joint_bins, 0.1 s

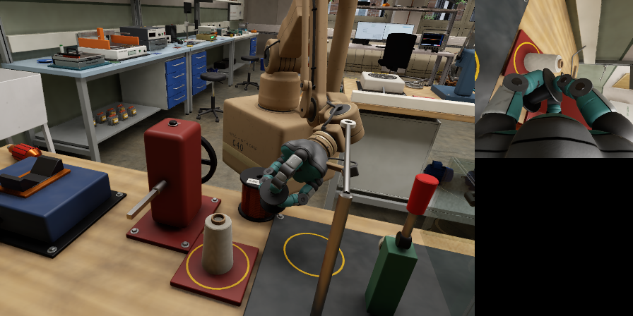R joints -64 48 159 -62 61 117, 441 462 159, 91 10 -41, 37 -63 68, 19, tips 0 -24 121, 9 5 116, -21 12 124. Torso joints 170. Camera 784 804 459, -52 -73 -45, -82 56 5

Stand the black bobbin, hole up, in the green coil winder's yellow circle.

121 138 130 117 136 146 7 128 128 128 128 128 128 128 128 128 128
